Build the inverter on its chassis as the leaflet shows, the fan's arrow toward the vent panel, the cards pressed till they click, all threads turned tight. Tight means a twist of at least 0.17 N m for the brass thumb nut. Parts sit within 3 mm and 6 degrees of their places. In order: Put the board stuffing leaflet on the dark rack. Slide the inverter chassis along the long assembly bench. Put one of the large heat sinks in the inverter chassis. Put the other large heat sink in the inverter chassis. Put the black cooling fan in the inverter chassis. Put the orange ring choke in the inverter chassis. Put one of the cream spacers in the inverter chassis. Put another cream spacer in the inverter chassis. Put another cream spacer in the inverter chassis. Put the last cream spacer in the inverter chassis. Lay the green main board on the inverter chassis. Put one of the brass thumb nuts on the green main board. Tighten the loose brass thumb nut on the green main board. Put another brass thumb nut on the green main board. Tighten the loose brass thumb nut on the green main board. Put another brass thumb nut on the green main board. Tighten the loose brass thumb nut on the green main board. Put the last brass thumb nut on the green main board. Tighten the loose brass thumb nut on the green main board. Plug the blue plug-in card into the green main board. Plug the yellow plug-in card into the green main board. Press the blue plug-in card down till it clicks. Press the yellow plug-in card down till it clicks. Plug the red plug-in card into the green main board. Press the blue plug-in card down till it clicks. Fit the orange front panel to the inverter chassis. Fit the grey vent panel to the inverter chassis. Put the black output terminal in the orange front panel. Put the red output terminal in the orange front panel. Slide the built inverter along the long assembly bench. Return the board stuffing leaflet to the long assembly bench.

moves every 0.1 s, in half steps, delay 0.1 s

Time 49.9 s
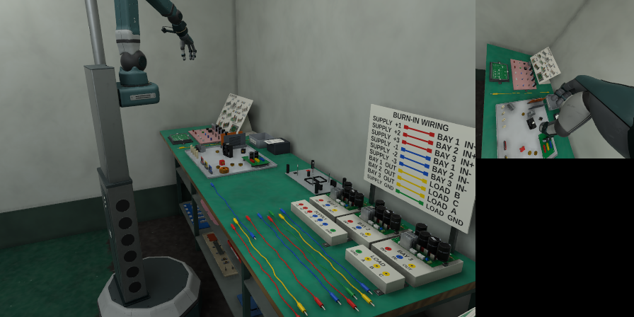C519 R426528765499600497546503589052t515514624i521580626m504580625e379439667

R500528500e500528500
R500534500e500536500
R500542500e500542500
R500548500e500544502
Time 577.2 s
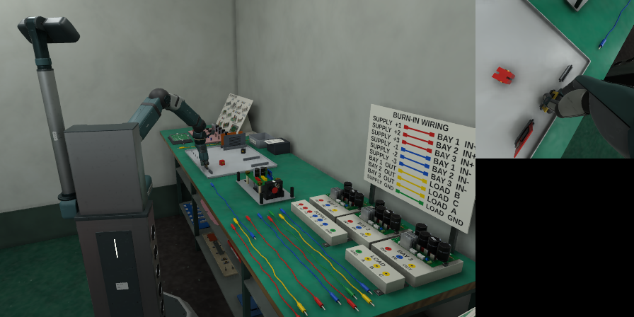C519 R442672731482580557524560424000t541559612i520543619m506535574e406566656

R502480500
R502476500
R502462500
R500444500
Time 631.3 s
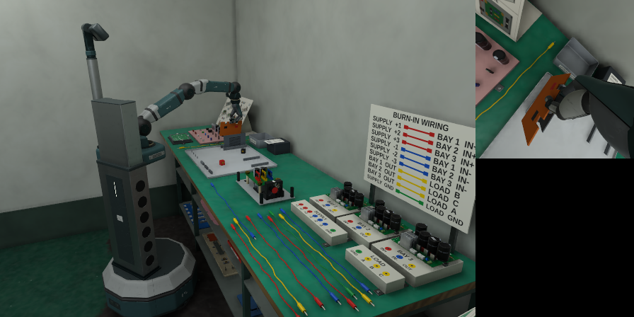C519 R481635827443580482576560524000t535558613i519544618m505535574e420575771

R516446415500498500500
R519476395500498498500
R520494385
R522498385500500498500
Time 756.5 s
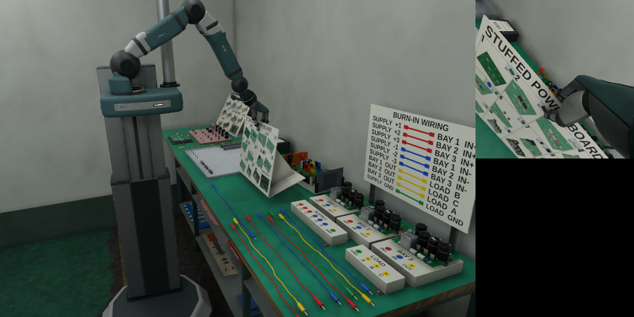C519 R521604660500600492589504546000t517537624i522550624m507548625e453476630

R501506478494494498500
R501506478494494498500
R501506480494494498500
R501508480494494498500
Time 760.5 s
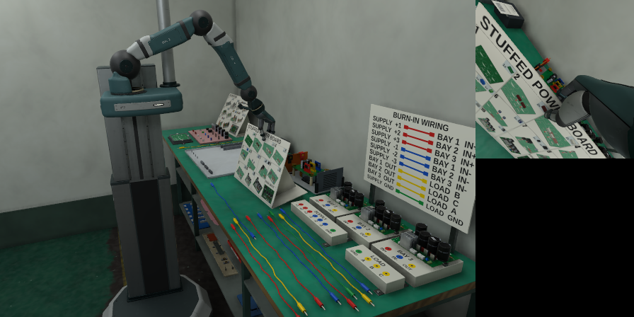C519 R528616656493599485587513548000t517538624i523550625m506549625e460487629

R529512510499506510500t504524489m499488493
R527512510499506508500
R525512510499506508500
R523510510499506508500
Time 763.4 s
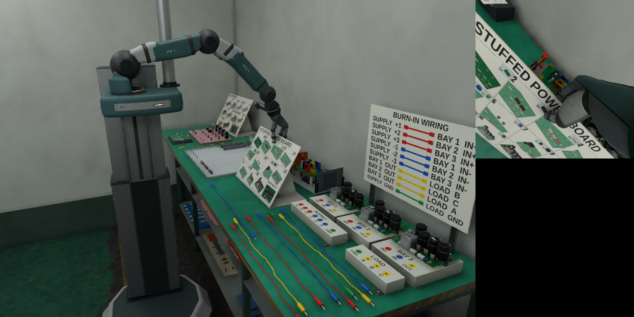C519 R541621662477596485588527540001t517536624i524552625m503551625e466505632

Rt499483500i502519500m499521499
Rt499489500i500517500m500519499
Rt499495500i497511501m501510500
Ri496503501
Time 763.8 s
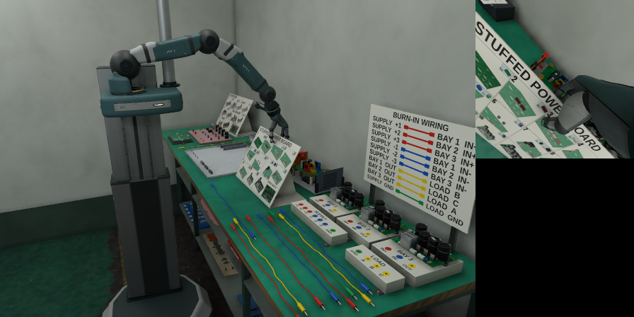C519 R540621661477596485588527540033t516522624i525570625m503571625e466505632

R500500500i496500501
hold
hold
R508484503t499492500i500508499m501507500
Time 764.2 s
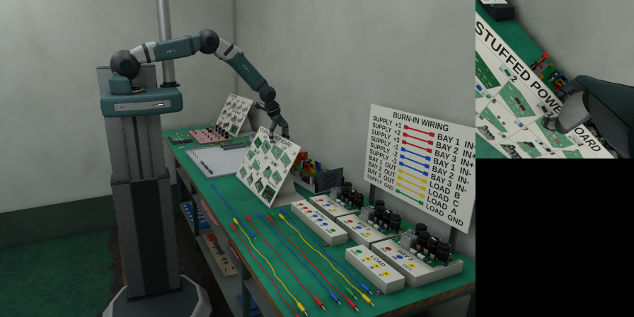C519 R540621662477596485588527540032t516523624i521570626m504570625e466505632

R518470505
R523458510i500507500
R523454510
R521446509
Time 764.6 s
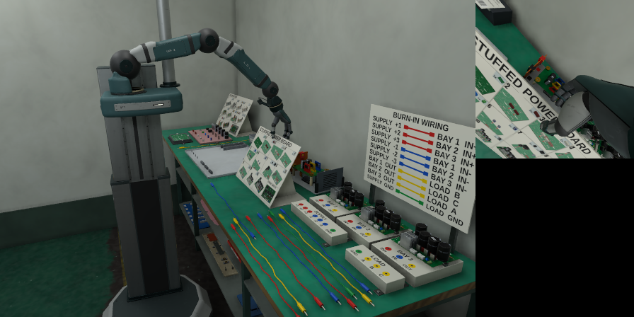C519 R545614663477596485588527540047t515516624i521578625m505577625e466503632

R519436509
R514422507
R504412502
R477416488500500498500
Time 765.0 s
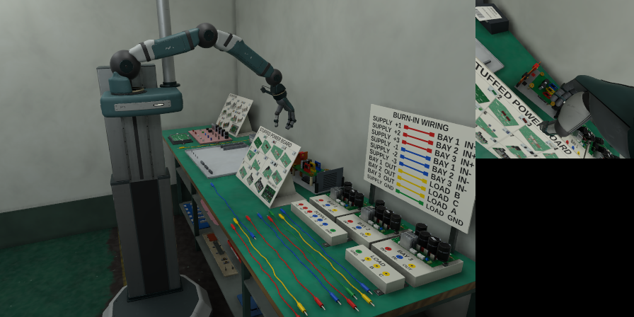C519 R548598665477596486588527540047t515516624i521578626m505577625e464496631

R449426477502500496500
R432432469502502494500
R424438467502502494500
R428446467502500494500
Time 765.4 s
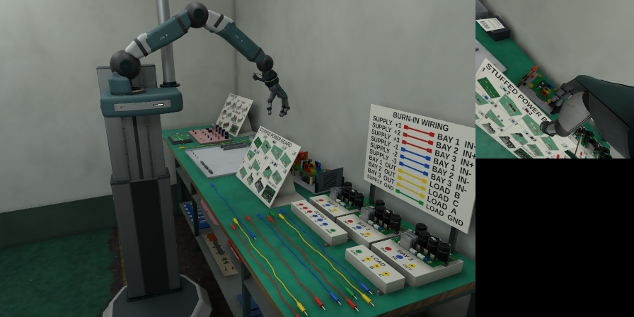C519 R535584659481597487589522539047t515516624i521578626m505577625e453474627

R438454470500500496500
R453466479500500498500
R469478486
R486490493500502500500
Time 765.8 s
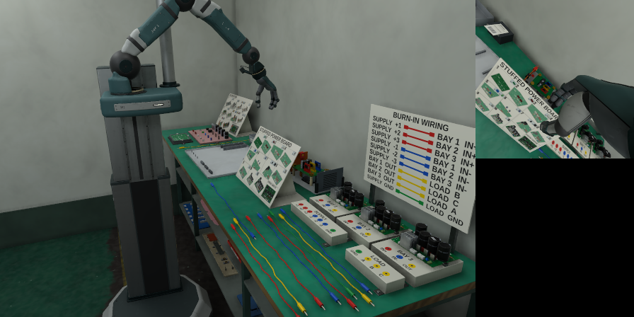C519 R525576654484598488590519540047t515516624i521578626m505577625e444463623

hold
hold
hold
hold
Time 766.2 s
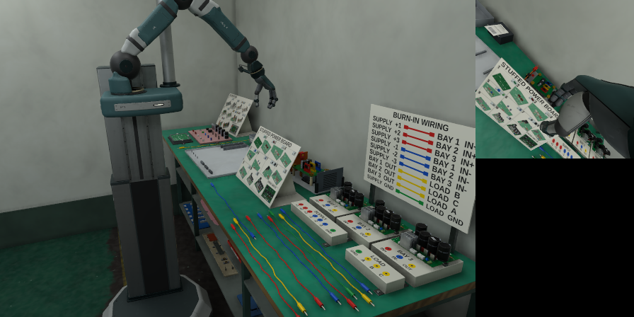C519 R525576654484598488590519539047t515516624i521578626m505577625e444463623

hold
hold
hold
hold
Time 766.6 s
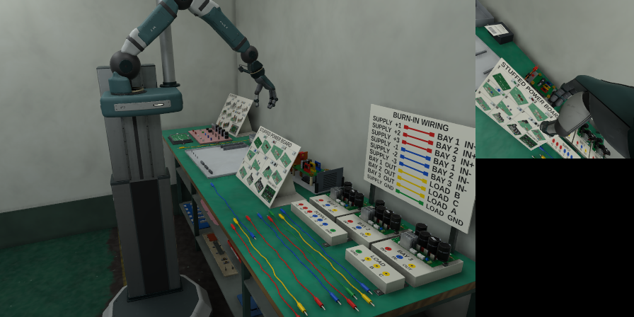C519 R525576654484598488590520539047t515516624i521578626m505577625e444463623

hold
hold
hold
hold
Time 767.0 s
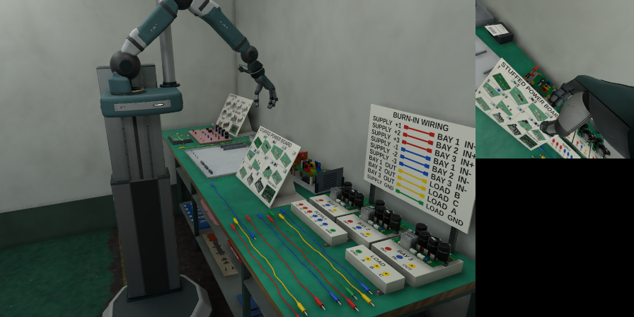C519 R525576654484598488590520539047t515516624i521578626m505577625e444463623

done
